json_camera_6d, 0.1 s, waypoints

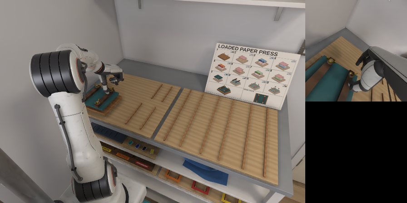R -239 -85 1094, 6 74 67, 44 -62 64, 44, tips 21 22 175, 21 112 176, 9 62 105, -14 57 94, -30 55 84. Base. Camera 742, -5 -75 -66
{"arm": {"position": [-0.239, -0.085, 1.094], "rotation": [-0.896, -0.259, 0.360, 0.440, -0.625, 0.645], "gripper": 0.044, "thumb": [0.021, 0.022, 0.175], "index": [0.021, 0.112, 0.176], "middle": [0.009, 0.062, 0.105], "ring": [-0.014, 0.057, 0.094], "little": [-0.030, 0.055, 0.084]}, "base": [0.000, 0.000, 0.000]}

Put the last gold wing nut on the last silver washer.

{"arm": {"position": [-0.237, -0.089, 1.094], "rotation": [-0.895, -0.255, 0.365, 0.441, -0.618, 0.650], "gripper": 0.047, "thumb": [0.022, 0.019, 0.174], "index": [0.021, 0.112, 0.176], "middle": [0.009, 0.062, 0.106], "ring": [-0.014, 0.057, 0.093], "little": [-0.030, 0.056, 0.084]}, "base": [0.000, 0.000, -0.001]}
